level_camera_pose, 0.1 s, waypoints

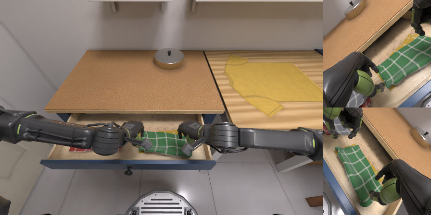R 91 518 250, -7 100 -4, -46 1 89, 18, tips 15 24 124, 15 70 125, 6 43 74, -10 40 66, -22 39 60. L -90 520 257, 9 100 -1, -21 0 -98, 17, tips 15 -25 124, 15 -70 125, 6 -44 74, -10 -41 66, -21 -39 60. Base. Head 0 50. Camera 1308, 0 77 64, 100 0 0
R523629312493600496454501589018t500500500i500500500m500500500r500500500l500500500 L478630314509600499479500402017t500500500i500500500m500500500r500500500l500500500 B500500500 E500500

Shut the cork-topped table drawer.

R523628313493600496455500589018t500499500m500500499r500501499l501500498 L478629315509600499479500402010t500495500i500505500 E504500
